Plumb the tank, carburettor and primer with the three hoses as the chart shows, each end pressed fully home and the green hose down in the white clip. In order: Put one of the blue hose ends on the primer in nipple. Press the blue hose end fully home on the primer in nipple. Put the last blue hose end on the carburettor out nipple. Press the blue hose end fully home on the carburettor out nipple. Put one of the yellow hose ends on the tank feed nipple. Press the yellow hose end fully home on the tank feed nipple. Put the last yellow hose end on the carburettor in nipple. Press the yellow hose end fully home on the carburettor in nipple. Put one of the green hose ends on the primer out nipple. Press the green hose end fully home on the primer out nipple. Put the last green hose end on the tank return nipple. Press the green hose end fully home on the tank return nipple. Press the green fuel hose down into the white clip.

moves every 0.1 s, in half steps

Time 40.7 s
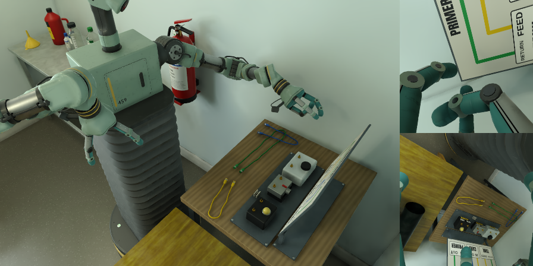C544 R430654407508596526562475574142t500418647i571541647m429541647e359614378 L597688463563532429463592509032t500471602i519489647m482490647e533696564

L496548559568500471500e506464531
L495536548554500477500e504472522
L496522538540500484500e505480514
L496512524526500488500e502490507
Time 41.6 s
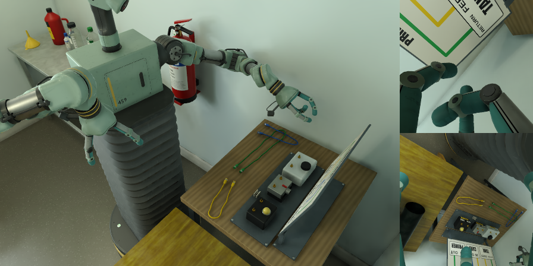C544 R431654407508596526562475574142t500418647i571541647m429541647e359614378 L597697474570546446479586546032t500471602i519489647m482490647e533689570

hold
L496496499
L495496497
hold
hold
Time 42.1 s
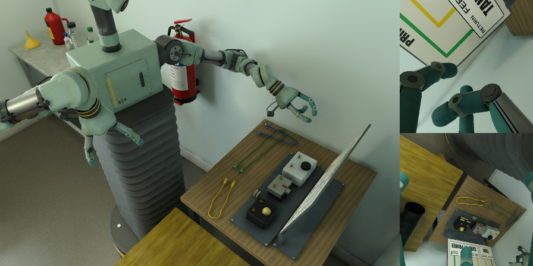C544 R430654407508596526562475574142t500418647i571541647m429541647e359614378 L596697473570546446479586546032t500471602i519489647m482490647e533690570

hold
hold
hold
hold
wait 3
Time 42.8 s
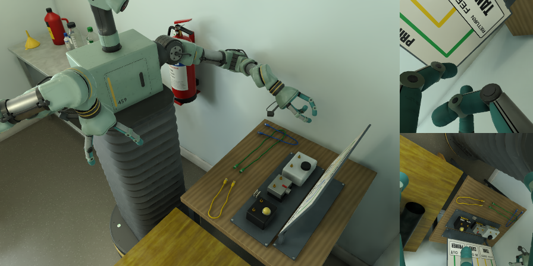C544 R430654407508596526562475574142t500418647i571541647m429541647e359614378 L596697473570546446479586546032t500471602i519489647m482490647e533690569

hold
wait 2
L494504507503498503500
L490512514507494506500
L483526526511486511500
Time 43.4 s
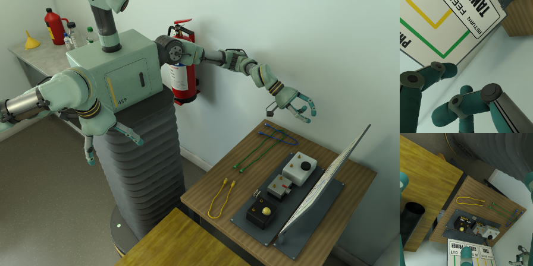C544 R431654407508596526562475574142t500418647i571541647m429541647e359614378 L596698475570549448477585548032t500471602i519489647m482490647e533689570

L477542539519476515500
L471562554527466524500
L466576565531458529500
L462584573537454533500
